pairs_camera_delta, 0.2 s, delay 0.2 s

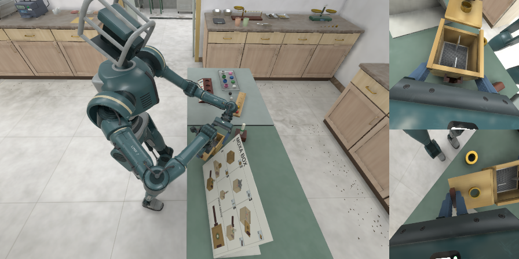R 25 132 964, -17 57 80, 57 -61 56, 10. L 129 54 1105, -44 89 10, -82 -44 36, 93. Base. Camera 894, 2 -67 -74

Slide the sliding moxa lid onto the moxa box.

R: position x=+4 y=-2 z=+9 rotation rx=+0.0 ry=+0.1 rz=-0.1 grip=-4 | L: position x=+0 y=+0 z=+0 rotation rx=-0.1 ry=-0.1 rz=+0.0 grip=-10 | base forward=+0 left=+0 turn_left=+0.0
